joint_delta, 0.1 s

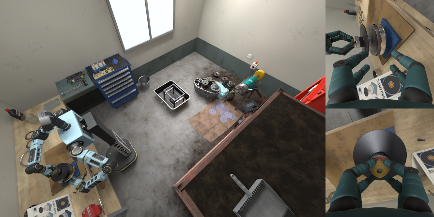R joints 77 -1 -84 78 76 -93 4, 427 92 1107, 0 0 -100, 28 96 0, 14, tips 19 -15 130, 19 16 130, -19 15 130, -19 -16 130. L joints -66 51 32 124 124 -44 -90, 312 272 1060, 47 -74 -48, -28 39 -88, 48, tips 19 32 131, 19 -32 131, -19 -32 131, -19 32 131. Torso joints 892. Base. Camera -369 864 2365, -30 -45 -84, -79 62 -5

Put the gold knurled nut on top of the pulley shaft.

R477501526504472484899486t499518492i503470483m503470482r503532481 L499500501501500500501499t500501499i500500500m500500500r500500499 B500500500
